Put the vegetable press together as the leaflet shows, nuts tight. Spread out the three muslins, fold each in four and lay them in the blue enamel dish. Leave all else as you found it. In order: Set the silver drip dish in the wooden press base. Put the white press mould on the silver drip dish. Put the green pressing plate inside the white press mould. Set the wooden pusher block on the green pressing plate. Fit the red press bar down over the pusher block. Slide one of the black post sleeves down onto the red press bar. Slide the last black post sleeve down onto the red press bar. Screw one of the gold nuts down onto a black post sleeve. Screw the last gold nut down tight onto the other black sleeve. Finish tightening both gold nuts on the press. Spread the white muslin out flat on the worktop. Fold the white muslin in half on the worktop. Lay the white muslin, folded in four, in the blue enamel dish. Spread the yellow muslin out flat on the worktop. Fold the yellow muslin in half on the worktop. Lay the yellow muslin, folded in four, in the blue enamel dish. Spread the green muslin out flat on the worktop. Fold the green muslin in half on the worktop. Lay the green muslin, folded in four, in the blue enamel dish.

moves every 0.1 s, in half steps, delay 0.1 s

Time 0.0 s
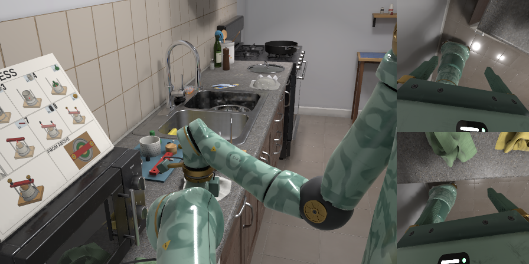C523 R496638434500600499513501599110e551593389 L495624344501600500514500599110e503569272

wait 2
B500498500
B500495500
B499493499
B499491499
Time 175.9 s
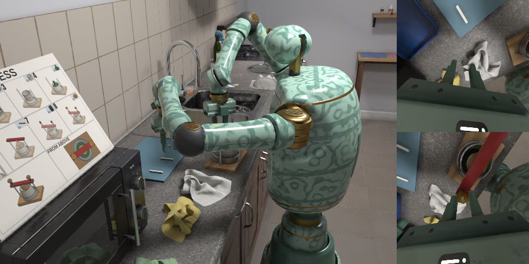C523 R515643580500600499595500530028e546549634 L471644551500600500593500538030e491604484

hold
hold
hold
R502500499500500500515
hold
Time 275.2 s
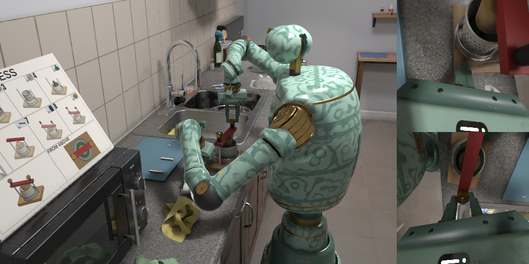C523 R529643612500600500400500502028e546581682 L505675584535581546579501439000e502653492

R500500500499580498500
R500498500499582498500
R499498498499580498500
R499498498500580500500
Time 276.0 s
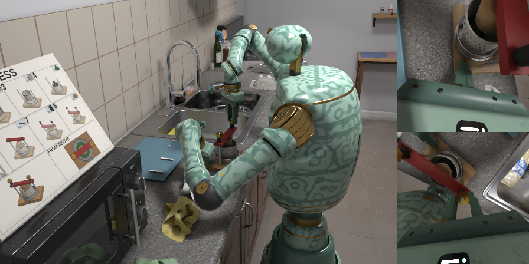C523 R529644612500600500471501596028e553566677 L505675584535582546579501439000e502653492

R499498498500580500500
R500498500500582500500
R500498500500582500500
R500498500499580498500
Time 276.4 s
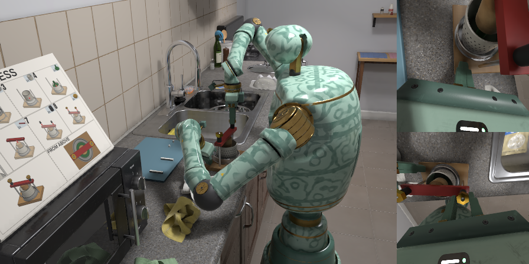C523 R529644612500600499530501595028e556559673 L505675584535581546579501439000e502653492

R500498500499578498500
R499498498500580500500
R499498498500582500500
R501498498500580500500
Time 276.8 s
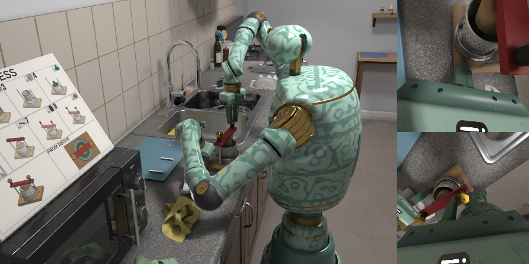C523 R529644612500600499574501568028e559553668 L505675584535581546579501439000e502653492

R501498498499580498500
R500498500499580498500
R500498500500568500500
R500498500502536499500
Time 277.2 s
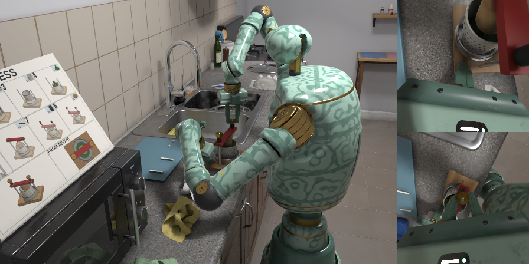C523 R529644612499600499600501510028e564545659 L505675584535581546579501439000e502653492

hold
R500498500500500500500
hold
R500500500500500500515
hold
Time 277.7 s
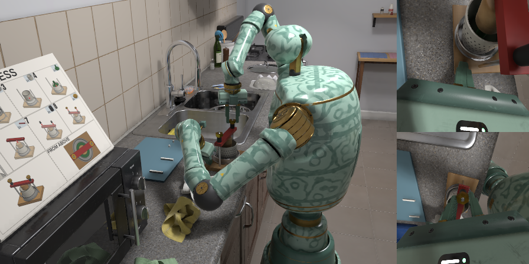C523 R529644612499600500600501505028e564544658 L505675584535581546579501439000e502653492

hold
hold
hold
R500500500500482500500
R500500500500436500500
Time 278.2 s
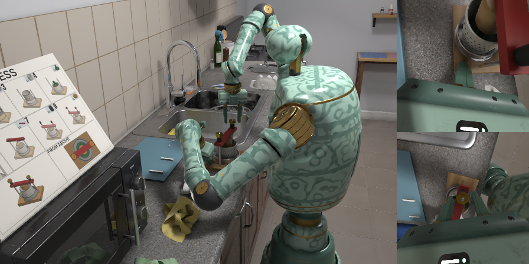C523 R529644612499600500600501510043e564545658 L505675584535581546579501439000e502653492

R500500500500396500500
R498500501501380502500
R498500501501378502500
R500500500500378500500
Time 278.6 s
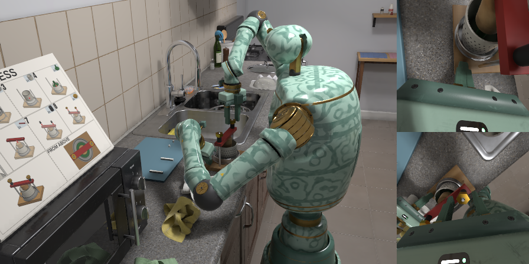C523 R529644612500600499560501580043e558555670 L505675584535581546579501439000e502653492

R500500500500380500500
R500500500500380500500
R500500500500378500500
R500500500500380500500
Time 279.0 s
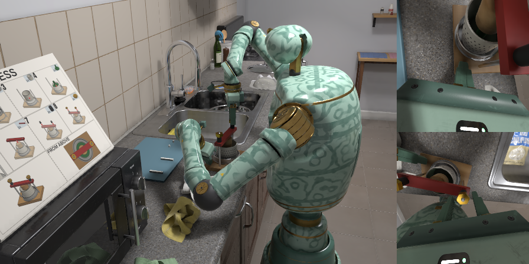C523 R529644612500600499486501599043e554564676 L505675584535581546579500439000e502653492

R500500500501380502500
R501502502501380502500
R501502502500378500500
R500500500500380500500
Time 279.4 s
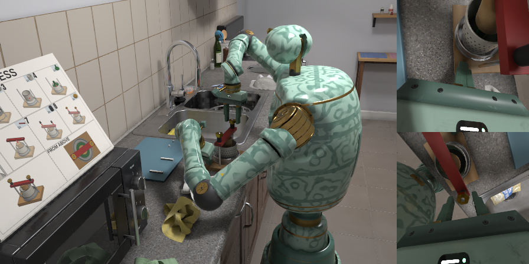C523 R529644612501600500409501541043e548577681 L505675584535581546579501439000e502653492

R499500498500398500500
R500500500500442500500
R500500500
hold
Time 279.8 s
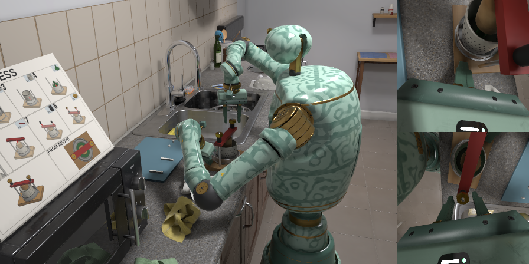C523 R529644612501600500400501494043e546582682 L505675584535581546579500439000e502653492

hold
hold
R500500500500500500496
hold
R500500500500500500496
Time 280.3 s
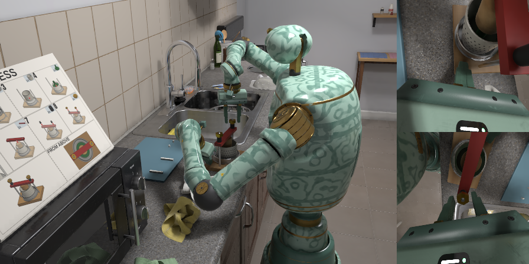C523 R529644612501600500400501494039e546582682 L505675584535581546579501439000e502653492

hold
R500500500500500500496
hold
R500500500500500500496
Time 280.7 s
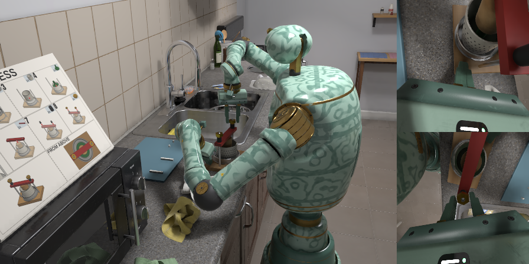C523 R529644612501600500400501494031e546582682 L505675584535581546579501439000e502653492

hold
R500500500500500500496
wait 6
R500500500500514500500
R500500500500544500500
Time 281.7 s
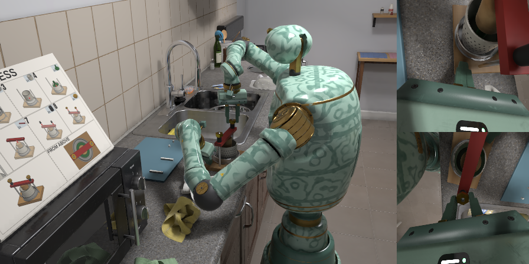C523 R529644612500600500400500495028e546582682 L505675584535581546579501439000e502653492

R500500500500568500500
R500500500499578498500
R500500500499582498500
R500498500499582498500
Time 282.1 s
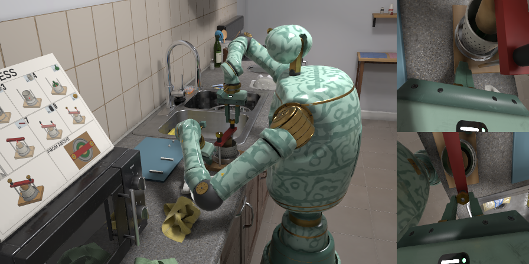C523 R529644612500600500410501544028e548577681 L505675584535581546579501439000e502653492

R499498498499580498500
R499498498499580498500
R499498498500582500500
R499498498500580500500
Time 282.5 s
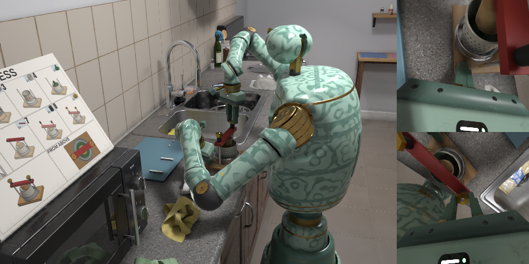C523 R529644612500600499451501587028e551570679 L505675584535582546579501439000e502653492

R499498498499580498500
R500498500499580498500
R500498500500580500500
R500498500500580500500
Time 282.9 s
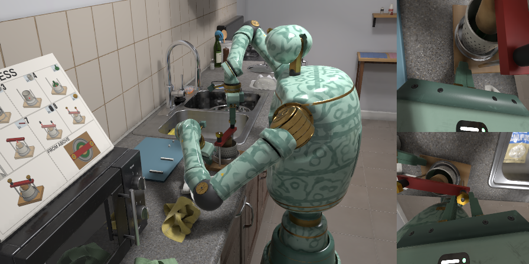C523 R529644612500600499508501600028e554563675 L505675584535581546579501439000e502653492

R499498498499580498500
R499498498499580498500
R499498498500582500500
R499498498500580500500
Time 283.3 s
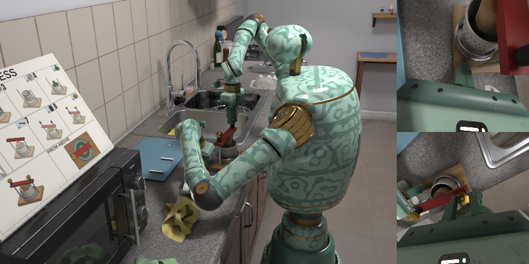C523 R529644612500600499569501573028e558554669 L505675584535582546579500439000e502653492

R500498500500580500500
R502498499499580498500
R501498498499580498500
R501498498500568500500
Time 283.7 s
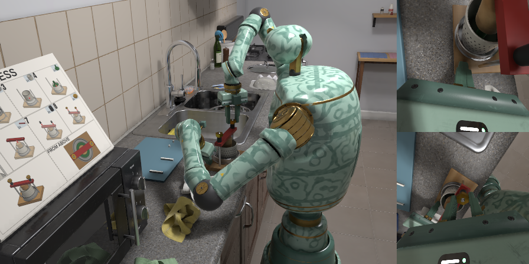C523 R529644612499600499596501529028e561549663 L505675584535581546579500439000e502653492

R502498499500538500500
hold
hold
R500500500500500500515
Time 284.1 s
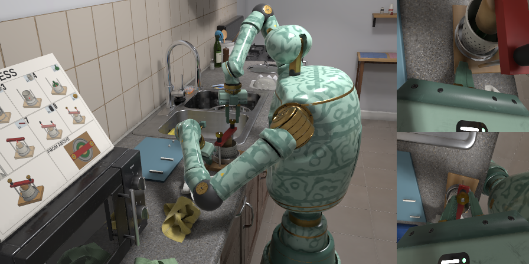C523 R529644612499600499600501504028e564545658 L505675584535581546579500439000e502653492

hold
hold
hold
hold
R500500500500480500500
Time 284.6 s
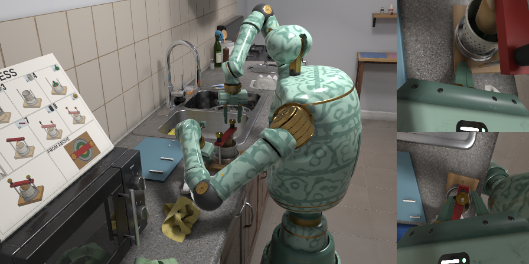C523 R529644612499600499600501504043e564545658 L505675584535581546579501439000e502653492

R500500500500436500500
R500500500500396500500
R498500501501382502500
R498500501501380502500
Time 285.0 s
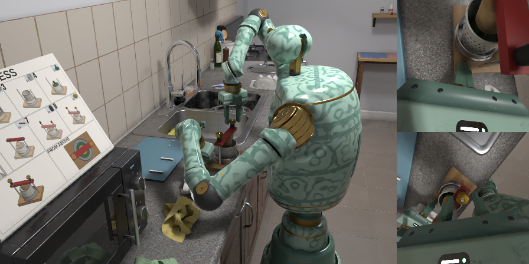C523 R529644612500600499584501555043e561550665 L505675584535581546579501439000e502653492

R499500498500378500500
R499500498500380500500
R502500499500378500500
R502500501500380500500
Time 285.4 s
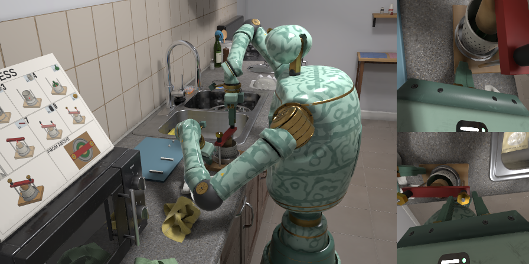C523 R529644611500600499498501600043e553564676 L505675584535581546579500439000e502653492

R501500502500380500500
R498500501500380500500
R498502501501378502500
R500502500501380502500
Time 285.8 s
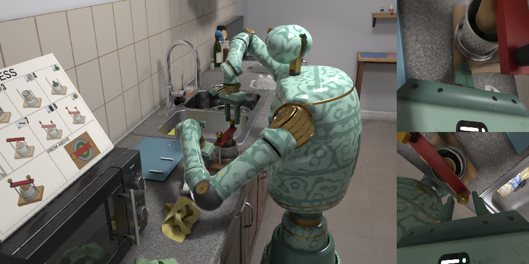C523 R529644612501600500420501561043e549575680 L505675584535581546579500439000e502653492

R500500500500380500500
R500500500500398500500
R500500500500442500500
hold
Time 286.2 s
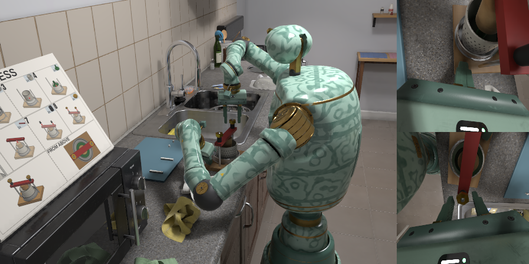C523 R529644612501600500400501498043e546582682 L505675584535581546579500439000e502653492

hold
hold
hold
R500500500500500500496
hold
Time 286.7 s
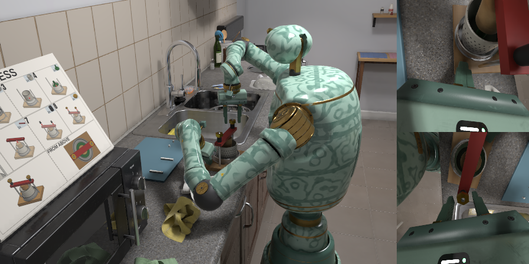C523 R529644612501600500400501496043e545582682 L505675584535581546579501439000e502653492

R500500500500500500496
hold
R499500498500500500496
hold
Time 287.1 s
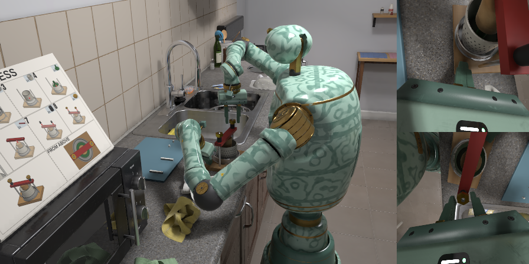C523 R529644611501600500400501495031e545582682 L505675584535581546579501439000e502653492

R500500500500500500496
hold
R500500500500500500496
hold
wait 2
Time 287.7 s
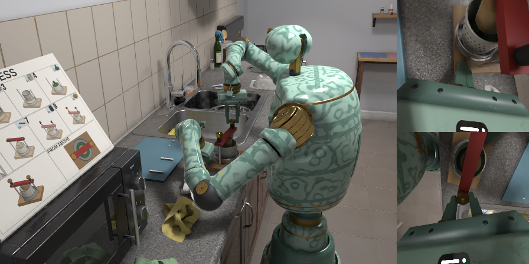C523 R529644611501600500400501495028e545582682 L505675584535581546579501439000e502653492

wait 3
R500500500500512500500
R500500500500544500500
R500500500499570498500
R500500500499578498500
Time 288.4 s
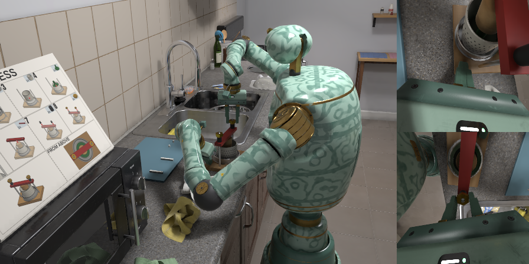C523 R529644611501600500403501524028e547579681 L505675584535581546579501439000e502653492

R500500500499580498500
R500500500499580498500
R500500500499580498500
R498500501499580498500
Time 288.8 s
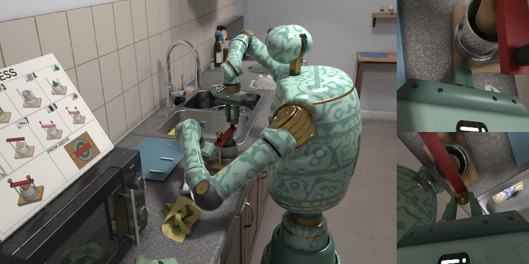C523 R529644611501600499433501574028e550572680 L505675584535581546579501439000e502653492

R500500500499580498500
R500498500500582500500
R500498500500580500500
R500498500499580498500
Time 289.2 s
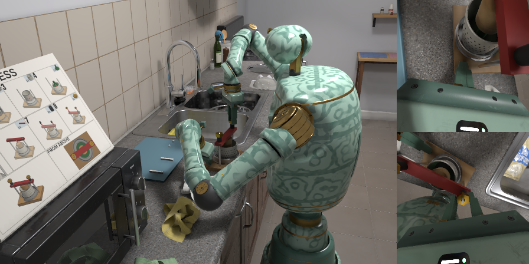C523 R529644612500600499486501599028e553566677 L505675584535581546579501439000e502653492

R500498500499580498500
R500498500499580498500
R500498500500580500500
R500498500500580500500
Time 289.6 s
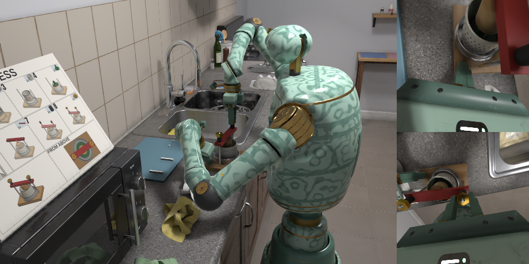C523 R529644612500600499537501593028e555560674 L505675584535581546579501439000e502653492

R500498500499582498500
R499498498499580498500
R499498498499580498500
R501498498502580499500
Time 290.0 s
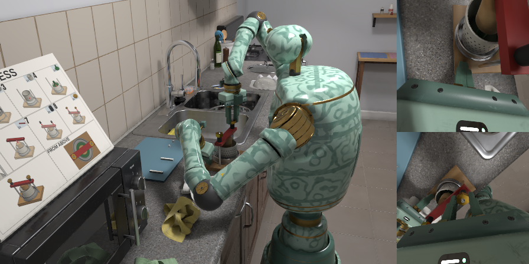C523 R529644612499600499583501555028e559553668 L505675584535581546579500439000e502653492

R502498499502580499500
R502498499500570500500
R500498500500538500500
R500498500500512500500
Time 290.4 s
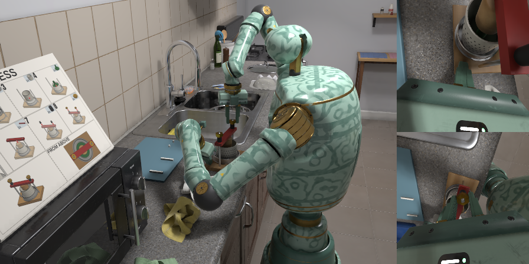C523 R529644612499600500600501506028e563546660 L505675584535581546579500439000e502653492

hold
hold
R500500500500500500515
hold
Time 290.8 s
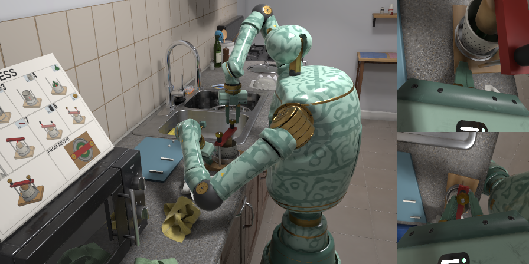C523 R529644612499600500600501504029e564545659 L505675584535581546579500439000e502653492

hold
hold
hold
R500500500500482500500
R499500498500436500500
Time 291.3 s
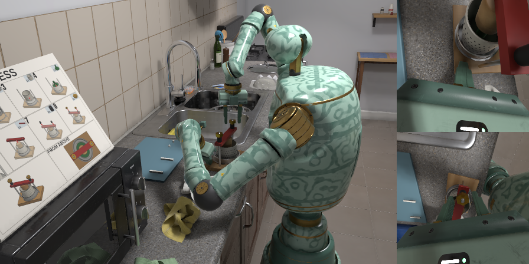C523 R529644612499600500600501509043e563546660 L505675584535581546579501439000e502653492

R499500498500396500500
R500500500501380502500
R500500500501380502500
R500500500500378500500
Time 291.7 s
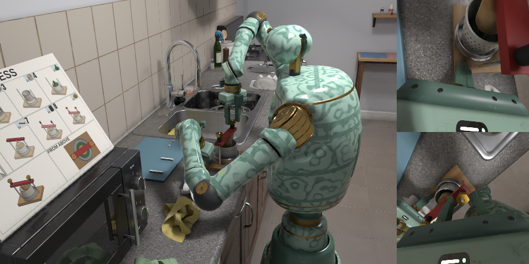C523 R529644612499600499570501571043e559553668 L505675584535581546579500439000e502653492

R498500501500378500500
R500500500500380500500
R499500498500380500500
R499502498500378500500
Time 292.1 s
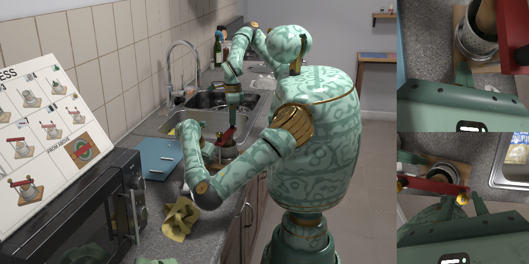C523 R529644611501600499477501597043e552567678 L505675584535581546579500439000e502653492

R500502500500378500500
R502500501501378502500
R501500502501380502500
R500500500500380500500
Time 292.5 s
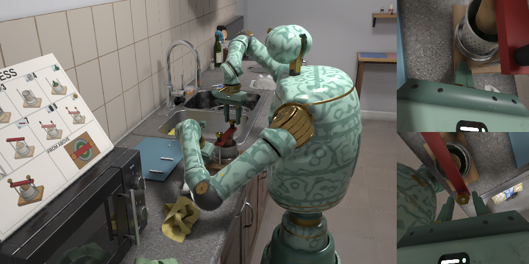C523 R529644612501600499415501552043e548575681 L505675584535581546579500439000e502653492

R500500500500398500500
R500500500500442500500
hold
hold
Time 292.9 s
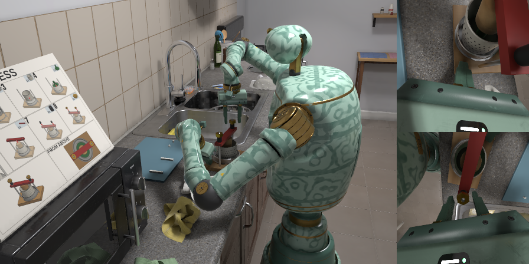C523 R529644612501600500400501496043e545583682 L505675584535581546579501439000e502653492

hold
R498500501500500500500
hold
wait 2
R500500500500500500496
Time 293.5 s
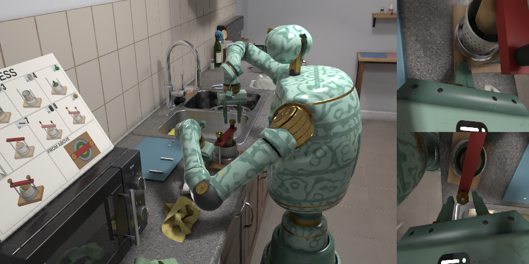C523 R529644612501600500400501496043e545583682 L505675584535581546579501439000e502653492

hold
R500500500500500500496
hold
R500500500500500500496
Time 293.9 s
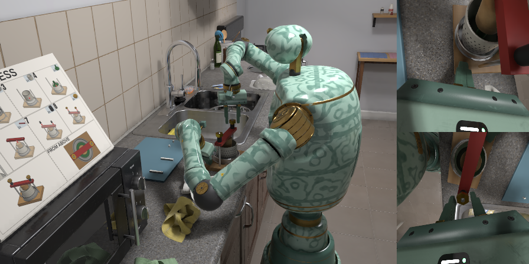C523 R529644612501600500400501496035e545583682 L505675584535581546579501439000e502653492

hold
R500500500500500500496
hold
R500500500500500500496
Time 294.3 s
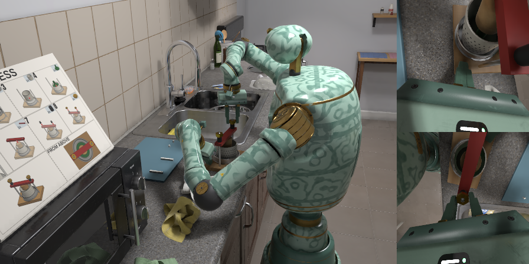C523 R529644612501600500400501496028e545583682 L505675584535581546579501439000e502653492

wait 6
R500500500500512500500
R500500500500542500500
R499500498500568500500
R499500498499578498500
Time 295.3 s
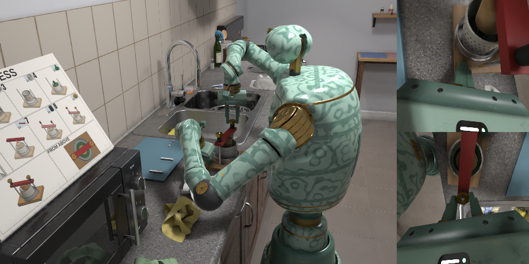C523 R529644612501600500401501516028e546581682 L505675584535581546579501439000e502653492

R499500498499578498500
R499500498499580498500
R500500500500568500500
R500498500500538500500
